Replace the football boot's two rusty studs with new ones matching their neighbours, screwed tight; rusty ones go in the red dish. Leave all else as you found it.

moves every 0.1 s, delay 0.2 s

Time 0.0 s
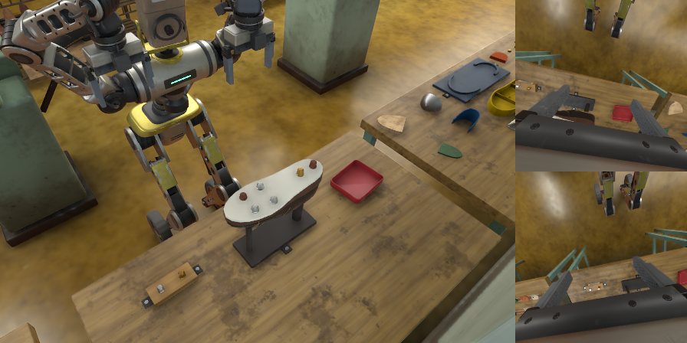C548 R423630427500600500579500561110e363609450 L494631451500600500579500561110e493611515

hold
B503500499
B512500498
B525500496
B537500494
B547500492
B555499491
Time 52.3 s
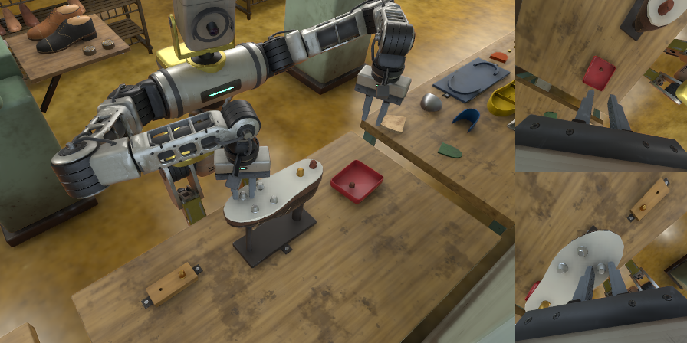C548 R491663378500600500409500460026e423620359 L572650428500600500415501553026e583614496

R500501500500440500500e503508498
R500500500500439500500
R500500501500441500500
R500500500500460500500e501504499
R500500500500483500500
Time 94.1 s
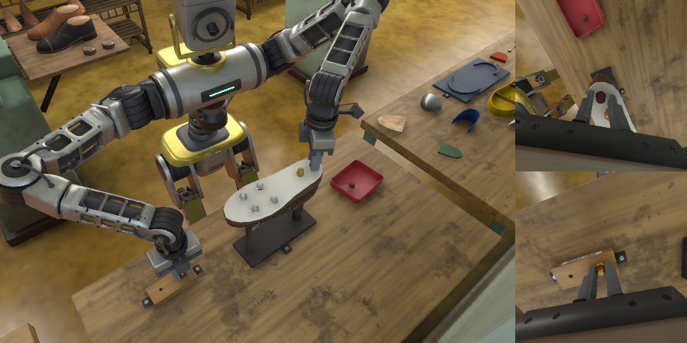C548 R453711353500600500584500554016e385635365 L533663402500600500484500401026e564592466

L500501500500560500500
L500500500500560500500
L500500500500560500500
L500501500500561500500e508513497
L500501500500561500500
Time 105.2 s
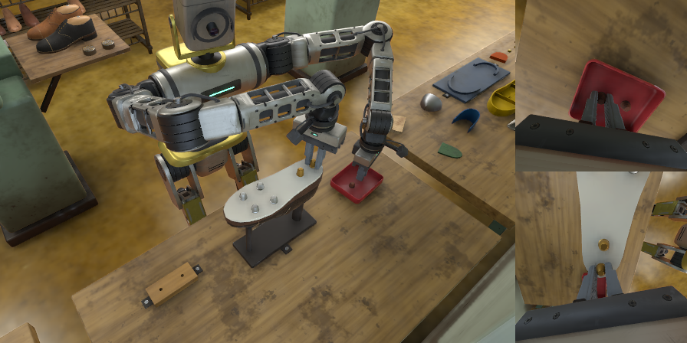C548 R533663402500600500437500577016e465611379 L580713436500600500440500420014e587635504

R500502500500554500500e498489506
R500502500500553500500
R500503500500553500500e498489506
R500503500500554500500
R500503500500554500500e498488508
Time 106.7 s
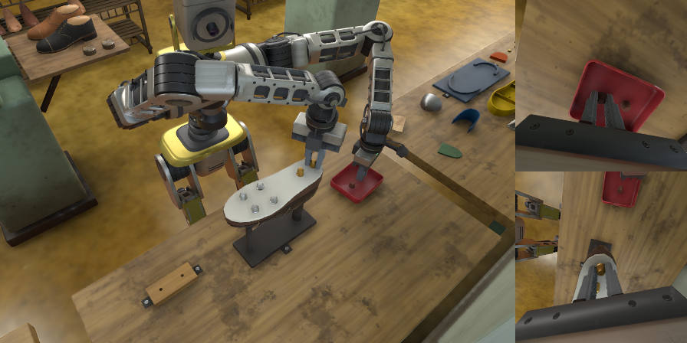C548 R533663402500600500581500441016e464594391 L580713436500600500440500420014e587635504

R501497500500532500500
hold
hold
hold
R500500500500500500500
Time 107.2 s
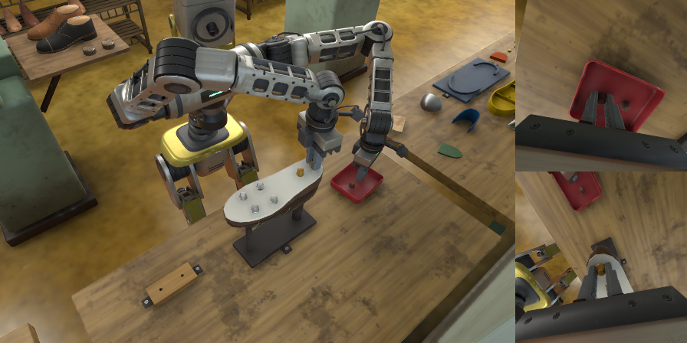C548 R533663402500600500544500410016e464591395 L580713436500600500440500420014e587635504

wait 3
R500500500500500500510 L500500500500501500512
hold
L500500500500500500500
hold
R500500500500490500500 L500499500
R500499500500467500500 L500496500
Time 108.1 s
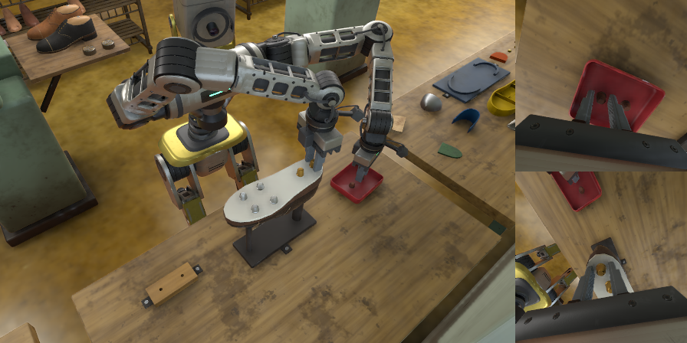C548 R533663402500600500544500410026e464591395 L580713436500600500440500420026e587635504

R500498500500448500500e499510486 L500492500
R501499500500441499500 L500487500
R500500500500440500500e500512486 L500480501
R500501500500440500500 L501471505
R500500500500440500500e501513488 L503462510
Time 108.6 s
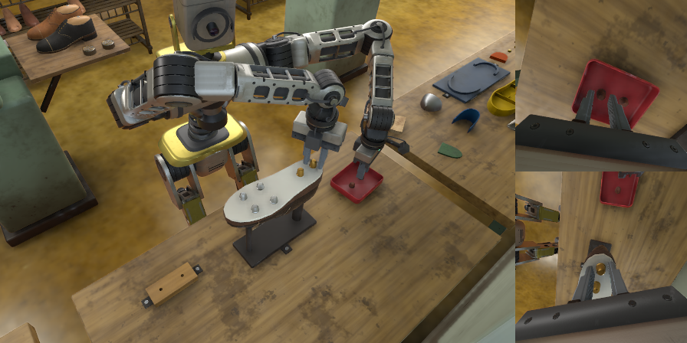C548 R533663402500600500599500488026e464596388 L580705436500600500440500420026e587634506

R500500500500439500500 L505458518
R500500500500439500500e502513490 L506459524
R500501500500440500500 L506464526
R500501500500440500500e502512492 L506471524
R500501500500440500500 L504481517
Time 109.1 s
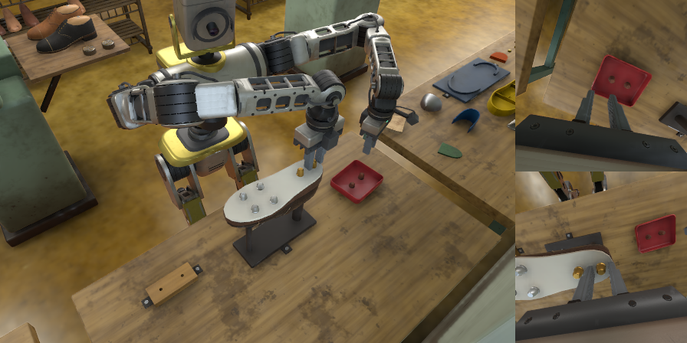C548 R533663402500600500554500584026e464604382 L583685447500600499440500420026e583635518

R500500500500440500500e502511494 L503489510
R500501500500439500500
R500500500499439500500 L501499501
R500500500500440500500e502510496 L500500500
R500500500500440500500
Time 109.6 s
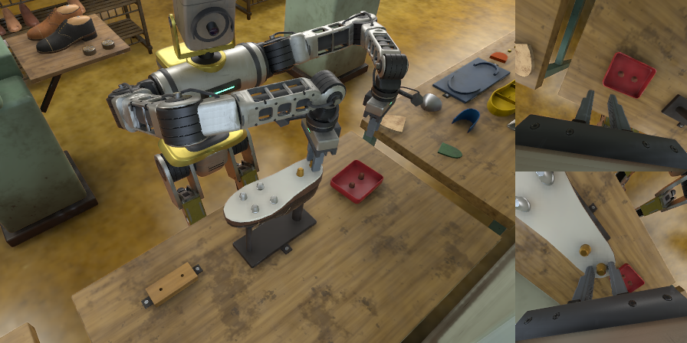C548 R534663402500600500457500590026e465611378 L584680451500600500440500420026e582637522

R500501500500440500500e502509497
R500501500500440500500
R500500500500439500500
R500500500500439500500e502508498
R500501500500440500500
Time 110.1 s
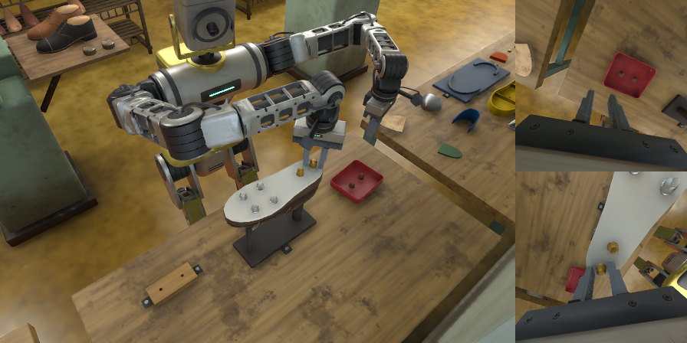C548 R534663402500600500400500501026e467616377 L584680451500600500440500420026e582637522

R500500501500440499500
R500501500500439500500e501507498
R500501500500439500500
R500501500500440500500
R500500500500449500500e500505499
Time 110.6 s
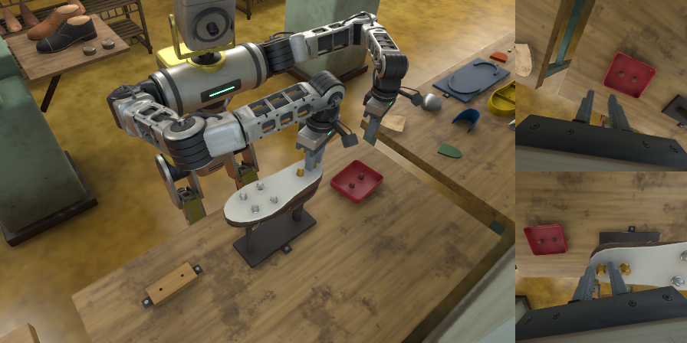C548 R534664402500600500456500410026e468620376 L584680451500600500440500420026e582636522

R500500500500472500500
hold
R500500500500499500500
hold
hold
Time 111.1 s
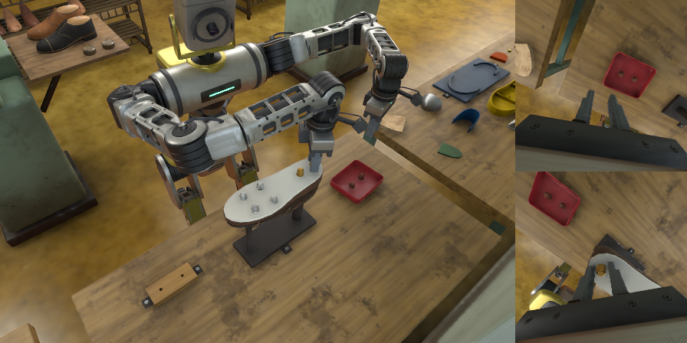C548 R533664402500600500502500400026e468622375 L584680451500600500440500420026e582637522

R500500500500500500474
hold
hold
hold
R500500500500509500500
R500500500500531500500
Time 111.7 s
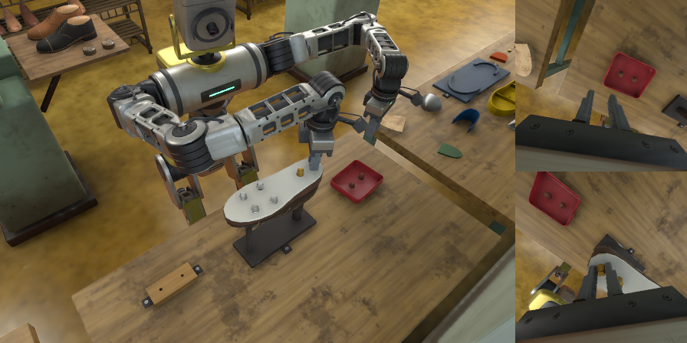C548 R533664402500600500501500400016e468622375 L584680451500600500440500420026e582637522

R500500500500550500500e498493501
R500500500500556500500
R500500500499557500500
R500500500500558500500e498493501
R500500500500558500500
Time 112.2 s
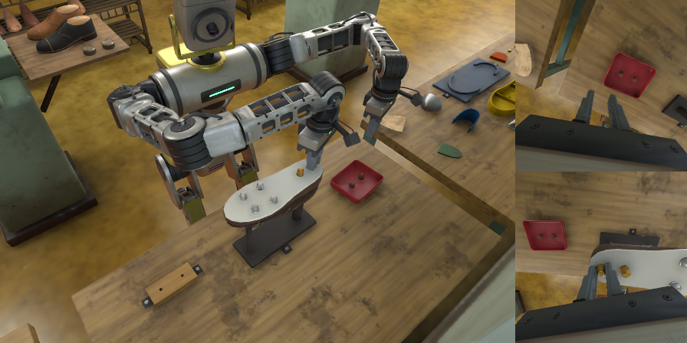C548 R533664402500600500427500431016e467619376 L584680451500600500440500420026e582637522

R500500500500557500500e498491502
R500500500500557500500
R500500500500558500500e497489503
R500500500500558500500
R500500500500558500500
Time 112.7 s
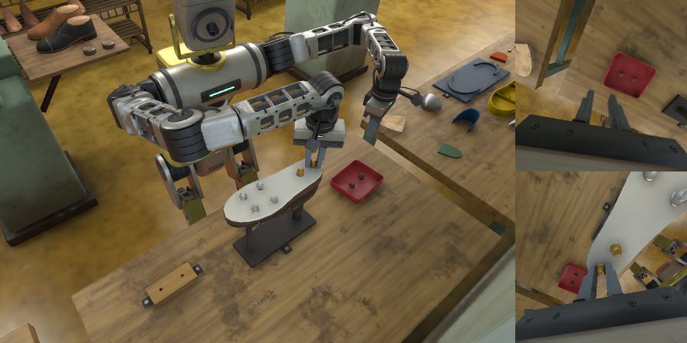C548 R533664402500600500409500541016e466615377 L584680451500600500440500420026e582637522

R500500500500557500500e498490504
R500500500500557500500
R500500500500558500500e498488506
R500500500500558500500
R500499500500557500500e498488506
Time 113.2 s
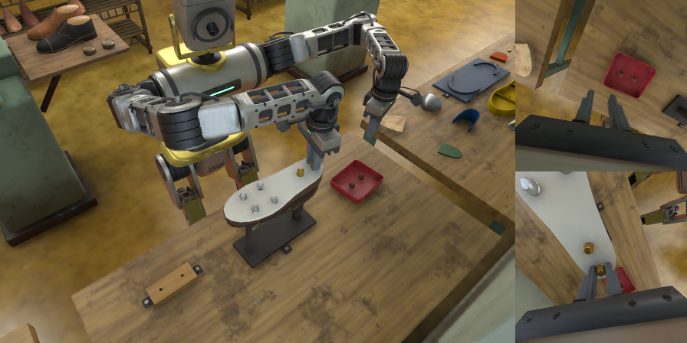C548 R533664402500600500492500600016e465609379 L584680451500600500440500420026e582637522

R500499500501557500500
R500499500500558500500e498487508
R500499500500558500500
R500499500500557500500e498487509
R500499500500557500500
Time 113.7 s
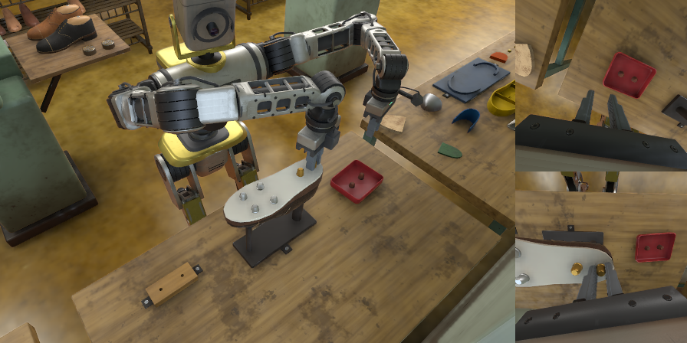C548 R533664402500600500583500555016e464603383 L584680451500600500440500420026e582637522

R500499500500558499500e498486511
R500499500500558499500
R500499500500557500500e499487513
R500499500500557500500
R500499500500558499500e499486515
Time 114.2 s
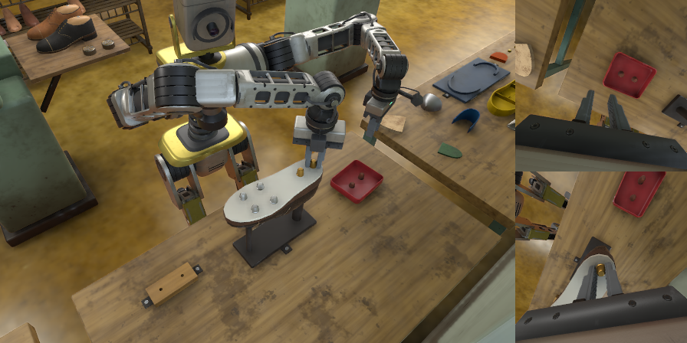C548 R533664402500600500589500454016e464596389 L584680451500600500440500420026e582637522

R500499500500558500500
R500499500500548500500
R500499500500526499500
R500499500500508500500
hold
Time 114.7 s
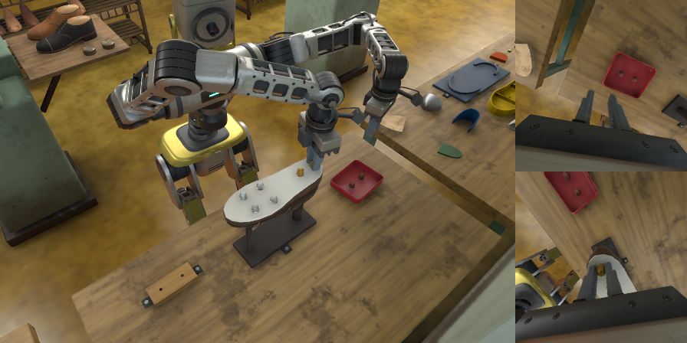C548 R533664402500600500531500405016e464591395 L584680451500600500440500420026e582637522

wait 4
R500498500
hold
hold
R500498500500500500510
hold
hold
hold
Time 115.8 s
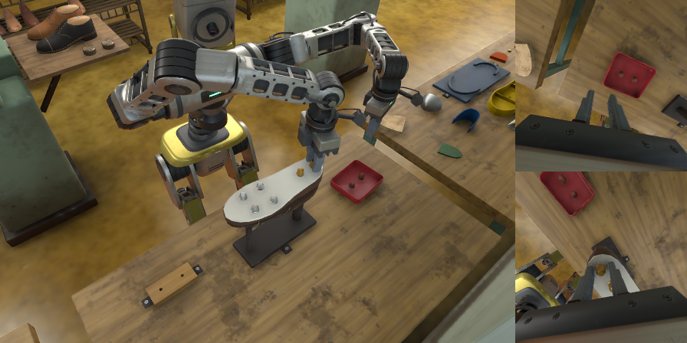C548 R534663402500600500531500405026e464591395 L584680451500600500440500420026e582637522

R500501500500491500500e500499501
R500501500500469500500
R500500500500450500500
R500500500500442500500e499512484
R500500500500441500500
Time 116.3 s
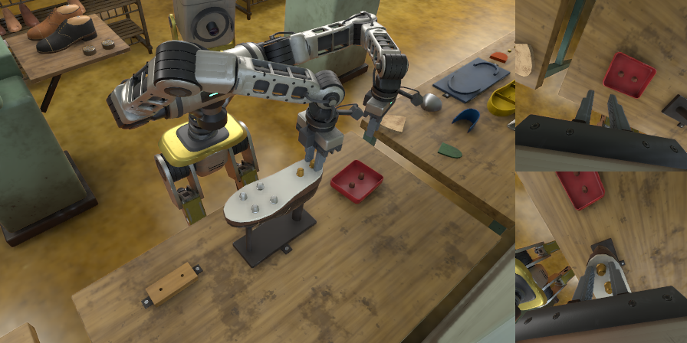C548 R534663402500600500566500425026e464593392 L584680451500600500440500420026e582637522

R500500500500441500500e500512487
R500500499500441500500
R500500500500441500500
R500501501500442500500e501512491
R500500500500442500500
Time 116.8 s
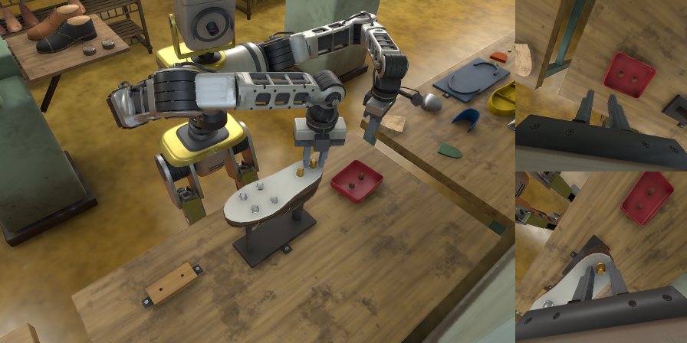C548 R534663402500600500593500535026e464601384 L584680451500600500440500420026e582636522

R500500500500441500500
R500500500500441500500e501512492
R500500500500441500500
R500500500500441500500e501510494
R500501500500441500500
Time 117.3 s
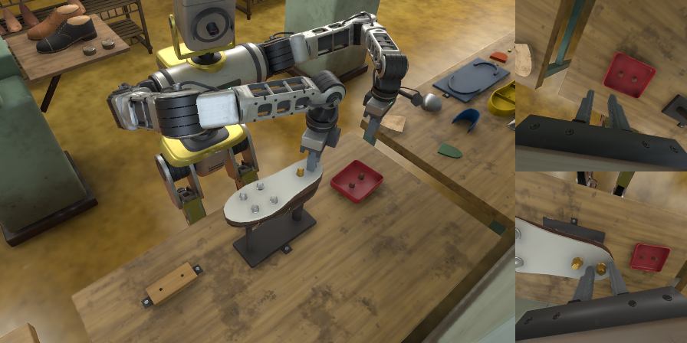C548 R533663402500600500522500597026e465607380 L584680451500600500440500420026e582637522

R500500500500441500500
R500500500500442500500e502510496
R500500500500442500500
R500500500500441500500e501508497
R500500500500441500500
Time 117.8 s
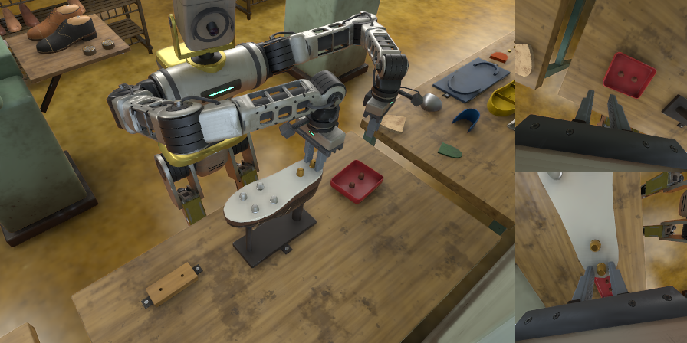C548 R533663402500600500417500556026e466613377 L584680451500600500440500420026e582637522

R500500500499441500500
R500500500500441499500e502507498
R500500500500441500500
R500500500500441500500
R500501500500441500500e503507499
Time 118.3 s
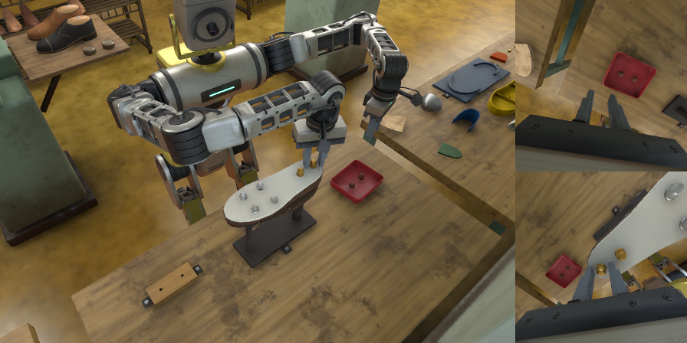C548 R533663402500600500407500462026e467618376 L584680451500600500440500420026e582637522

R500500500500441500500
R500500501500441500500
R500500501500441500500e501506499
R500500500500450500500
R500500500500473500500
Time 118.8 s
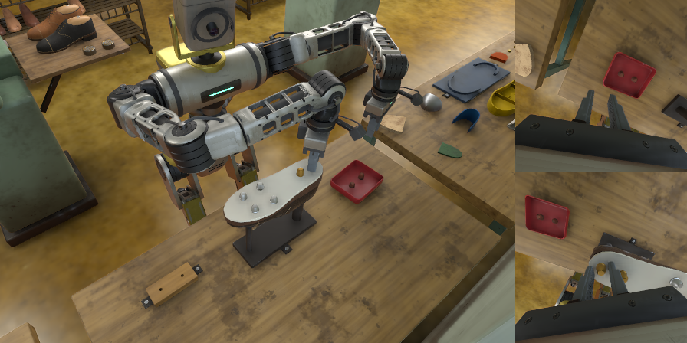C548 R533663402500600500501500400026e468622375 L584680451500600500440500420026e582637522

R500500500500492500500
hold
hold
R500500500500500500474
hold
